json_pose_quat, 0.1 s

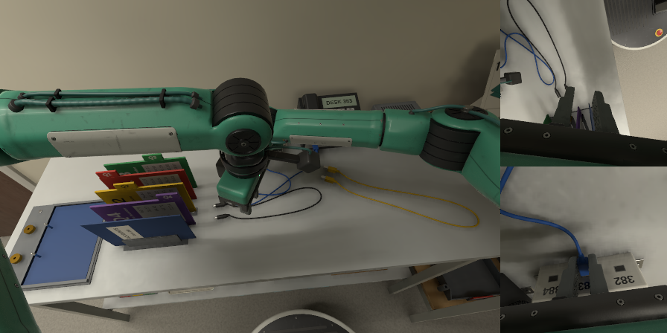R 673 88 33, 34 0 -94, 0 100 0, 14. L 402 137 232, 0 0 -100, -89 45 0, 26. Base. Camera 178 134 643, 59 -1 -80, -8 -100 -5
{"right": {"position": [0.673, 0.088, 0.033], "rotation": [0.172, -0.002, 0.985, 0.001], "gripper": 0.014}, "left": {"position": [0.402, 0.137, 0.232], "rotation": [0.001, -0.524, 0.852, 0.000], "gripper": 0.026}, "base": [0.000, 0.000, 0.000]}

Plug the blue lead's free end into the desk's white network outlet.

{"right": {"position": [0.685, 0.087, 0.034], "rotation": [0.181, -0.002, 0.984, -0.002], "gripper": 0.000}, "left": {"position": [0.403, 0.137, 0.232], "rotation": [0.000, -0.524, 0.852, 0.000]}}
